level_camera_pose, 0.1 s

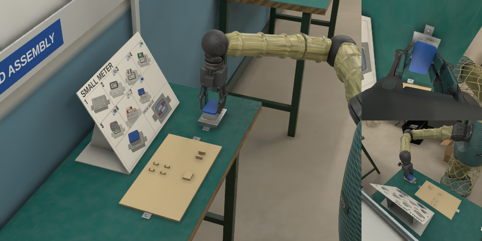R 97 1069 1597, 0 100 1, 92 1 -39, 48. Camera 1936, -1 58 81, 100 1 0
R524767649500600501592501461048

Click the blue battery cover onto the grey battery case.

R524767649500600500592500461037
